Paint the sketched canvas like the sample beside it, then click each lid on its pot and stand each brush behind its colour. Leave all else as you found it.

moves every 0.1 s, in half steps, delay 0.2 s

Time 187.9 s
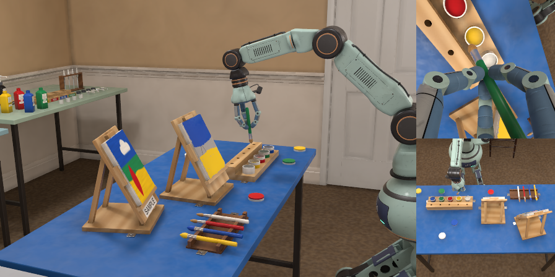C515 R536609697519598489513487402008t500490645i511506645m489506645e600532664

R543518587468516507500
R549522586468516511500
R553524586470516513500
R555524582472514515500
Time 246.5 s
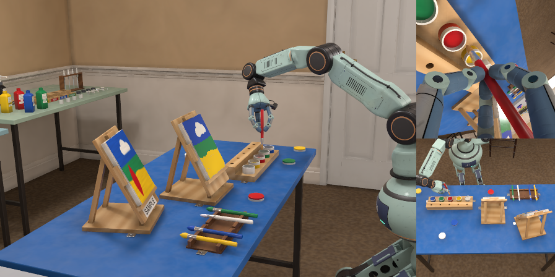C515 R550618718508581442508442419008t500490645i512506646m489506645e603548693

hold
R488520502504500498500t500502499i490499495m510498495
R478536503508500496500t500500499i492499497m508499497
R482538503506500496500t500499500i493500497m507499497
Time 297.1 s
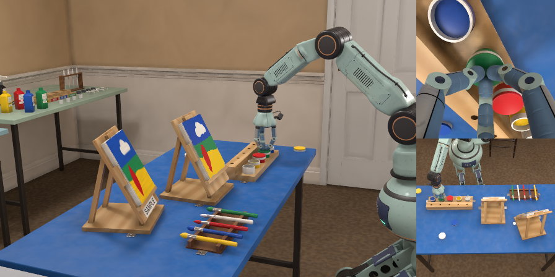C515 R554640733499600501514501401005t500490646i509505646m491505646e607533681

hold
Rm499500501
R500522500t500491501i507504501m493504501
R500496500t500476501i519511501m480511501
R500464500t500460500i534520500m465520500
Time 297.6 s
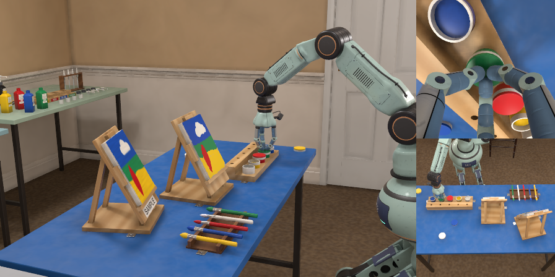C515 R554641733499600501514501401004t500490646i509505646m491505646e607534681

R500438500t500465498i529517499m469518499
R504436502t500486499i514508499m486508499
R525466519500506498500t500501500i502501500m499501500
R547496540498512498500t500506502m504498501
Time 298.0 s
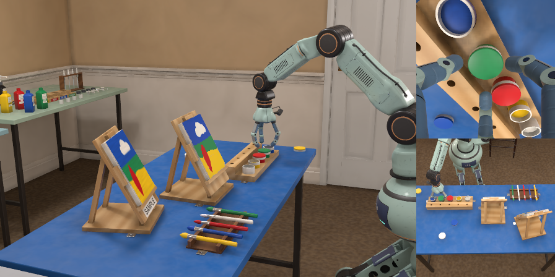C515 R554634733500600500514500401068t500456646i535520647m464521647e609531679

R566510556498516498500t500504501i498499501
R576512565498518498500
R581512571500518498500
R579512573500518498500
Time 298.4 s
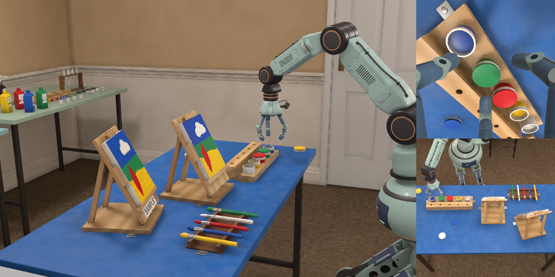C515 R563630740501600499507499400070t500457647i537522647m463522647e613529682

R579512573500518500500
R577516573502518500500
R573518576504518500500
R571520572502516500500
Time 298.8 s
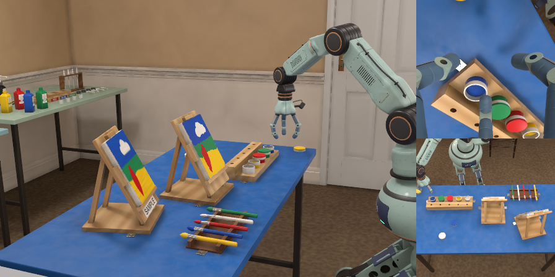C515 R582633758501600498491498400069t500457647i537521647m464521647e620532692

R560518562502514502500
R544514547502510502500
R523508525
hold
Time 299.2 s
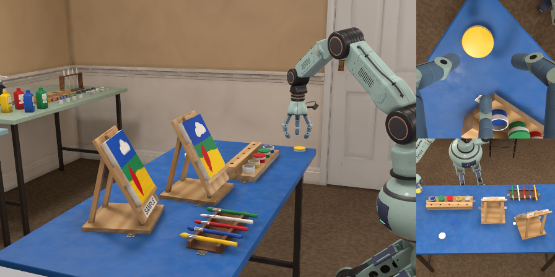C515 R595637771500600499481499402069t500457647i537521647m464521647e624536699

R500500500
hold
R500504500
R498526498
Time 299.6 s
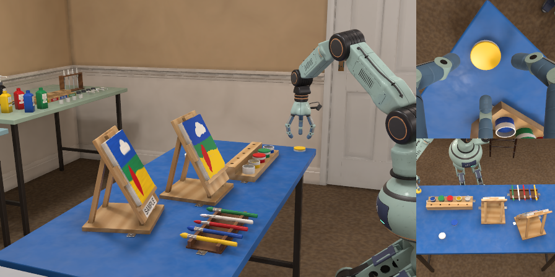C515 R598638774500600500479500402069t500457647i537521647m464521647e625537701

R498548498
R498552500
R500544500
R500536500
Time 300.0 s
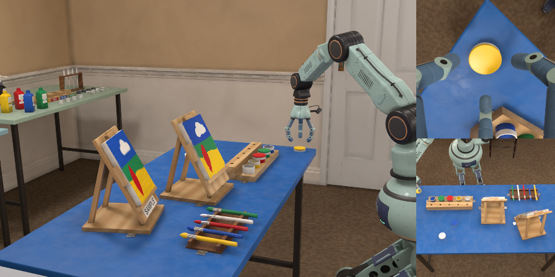C515 R598643774500600500479500402069t500457647i537521647m464521647e624539703

R500530500
R500518500
hold
hold
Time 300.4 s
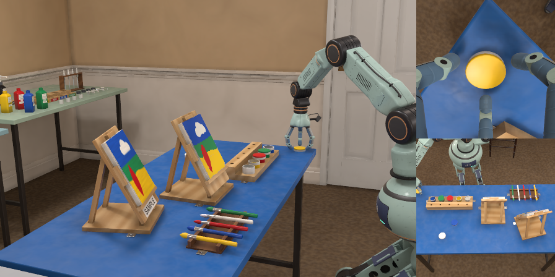C515 R598652774500600500479500402069t500457647i537521647m464521647e623543705

R500500500t500506500i495497500m505497500
Rt500512500i489494500m511494500
Rt500512500i489494500m511494500
Rt500502499i498499499m502499499
Rt500504499i494496498m505497498
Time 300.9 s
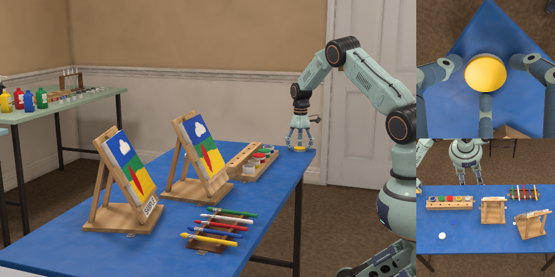C515 R598652774500600500479500402059t500463647i533519647m467519647e623543706

Rt500508497i490494496m509494496
Rt500510497i488493496m512493496
hold
Rt500508498
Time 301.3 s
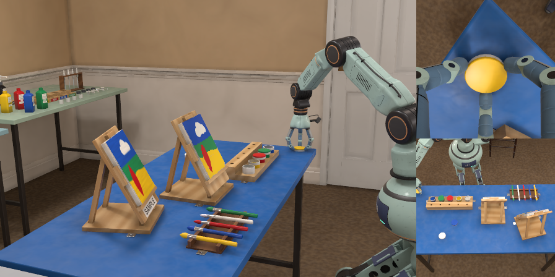C515 R598652774500600500479500402048t500468646i528516646m472516646e623543706

hold
hold
R500478500
R500458500
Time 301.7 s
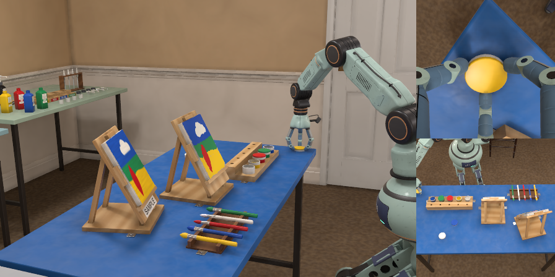C515 R598652774500600500479500402047t500469646i528516646m473516646e623543706

R500452500
R498458496
R483462475500498498500
R466468449500496498500
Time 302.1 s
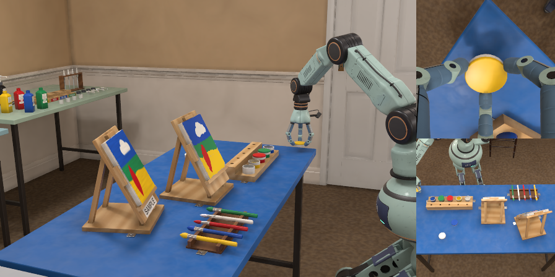C515 R597646774500600500479500402047t500469646i528516646m473516646e624540703

R452468430500494498500
R443468420500492498500
R439472416498490498500
R437480416498490500500
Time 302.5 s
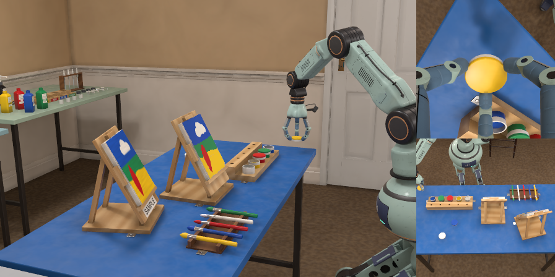C515 R591638765501600500482500402047t500469646i528516646m473516646e622533695

R435486414498490500500
R435492412498490498500
R435498414498488498500
R433504414498488498500m511495497
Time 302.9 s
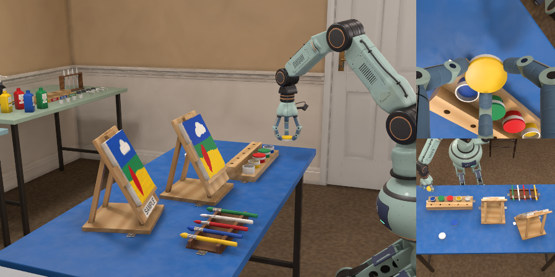C515 R578633746502600500489500401047t500469646i528516646m473516646e618527684

R431506414498488500500
R433508416498486500500
R433508414498486500500
R431506416498488502500
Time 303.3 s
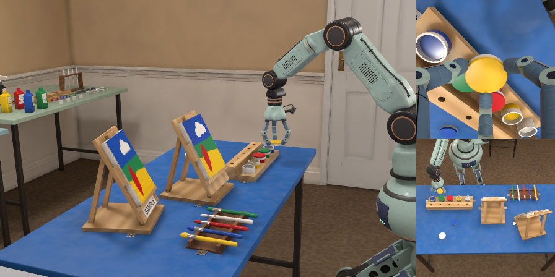C515 R563633727503600500498500400047t500469646i528516646m473516646e613525675

R431504416500488504500
R431502420500486504500
R442498432500488504500
R456498449500492504500
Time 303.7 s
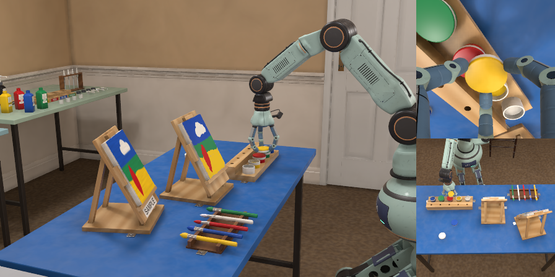C515 R548635709502600500507500400047t500469646i528516646m473516646e608526668

R475498473
hold
hold
hold
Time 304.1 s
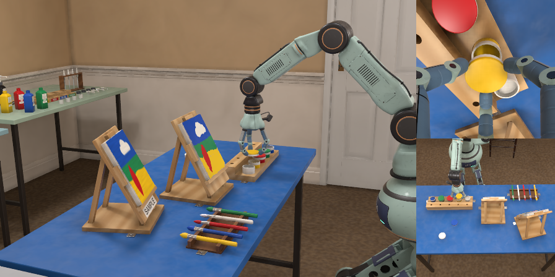C515 R539634698500600501514501401047t500469646i528516646m473516646e605527664

R502518500508498490500
R502534500515498479500
R500534500517500477500
R500524500515500481500
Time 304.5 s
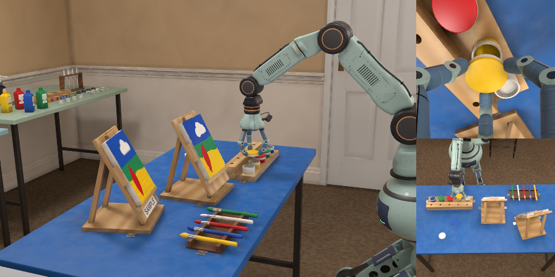C515 R539637698505600504515503401047t500469646i528516646m473516646e601530663

R506514504510500490500
R510506508502500498500
R510504508492500510500
R508506506485500521500
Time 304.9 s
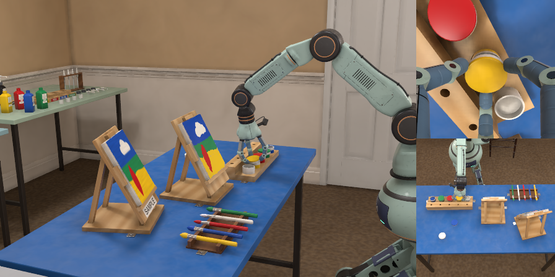C515 R540641699516598513515510402047t500469646i528516646m473516646e598534663

R504506504483500523500
R502504502485500519500t500506499i492496498m508496498
Rt500502499i497498499m503499499
R500500502498500504500t500499500i501501500m499501500
